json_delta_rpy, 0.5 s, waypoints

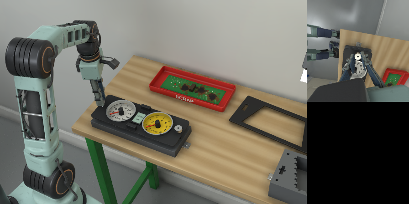R 397 149 66, -1 -1 -100, 85 53 -1, 22. Base. Camera -358 -755 1163, 53 47 -70, 59 -80 -9

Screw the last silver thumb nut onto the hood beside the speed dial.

{"arm": {"position": {"x": 0.0, "y": 0.0, "z": -5.0}, "rotation": {"roll": 0.3, "pitch": -0.3, "yaw": -11.0}, "grip": 0.09}}
